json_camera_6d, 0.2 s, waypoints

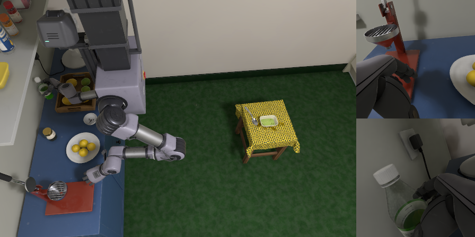R -864 -194 1740, -86 39 33, -22 -87 45, 81, tips 15 0 125, 25 95 126, 5 97 125, -15 96 122, -38 96 106. L -452 287 1473, -20 13 97, 87 -43 24, 96, tips 15 9 124, 26 -102 125, 5 -103 125, -16 -102 122, -39 -99 105. Base. Camera 2291, -1 -50 -87
{"right": {"position": [-0.864, -0.194, 1.740], "rotation": [-0.462, -0.313, -0.830, -0.215, -0.868, 0.448], "gripper": 0.081, "thumb": [0.015, 0.000, 0.125], "index": [0.025, 0.095, 0.126], "middle": [0.005, 0.097, 0.125], "ring": [-0.015, 0.096, 0.122], "little": [-0.038, 0.096, 0.106]}, "left": {"position": [-0.452, 0.287, 1.473], "rotation": [-0.453, -0.891, 0.031, 0.869, -0.434, 0.239], "gripper": 0.096, "thumb": [0.015, 0.009, 0.124], "index": [0.026, -0.102, 0.125], "middle": [0.005, -0.103, 0.125], "ring": [-0.016, -0.102, 0.122], "little": [-0.039, -0.099, 0.105]}, "base": [0.000, 0.000, 0.000]}

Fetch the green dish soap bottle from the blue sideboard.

{"right": {"position": [-0.883, -0.188, 1.748], "rotation": [-0.461, -0.315, -0.830, -0.207, -0.871, 0.446], "gripper": 0.082, "thumb": [0.015, -0.002, 0.125], "index": [0.025, 0.096, 0.126], "middle": [0.005, 0.096, 0.125], "ring": [-0.015, 0.095, 0.122], "little": [-0.038, 0.097, 0.106]}, "left": {"position": [-0.452, 0.286, 1.473], "rotation": [-0.453, -0.891, 0.031, 0.869, -0.434, 0.238], "gripper": 0.096, "thumb": [0.015, 0.009, 0.124], "index": [0.025, -0.102, 0.125], "middle": [0.005, -0.103, 0.126], "ring": [-0.016, -0.102, 0.122], "little": [-0.039, -0.099, 0.104]}, "base": [0.000, 0.000, 0.000]}
